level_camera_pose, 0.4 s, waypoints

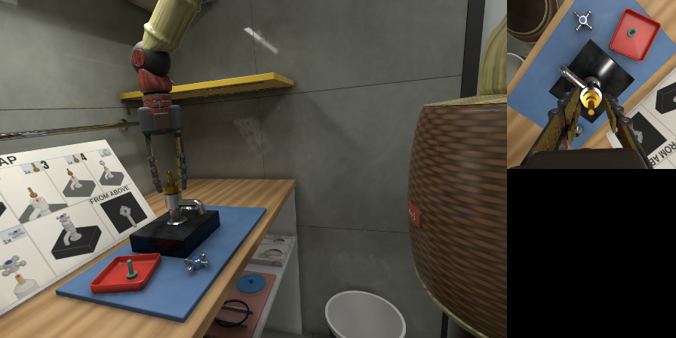R -216 149 612, 0 100 0, -92 0 -40, 40. Base. Camera 1131, -2 21 98, 100 9 0
R446537403500600500408500460040 B500500500

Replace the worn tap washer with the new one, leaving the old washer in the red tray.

R446537403499600500439500421021
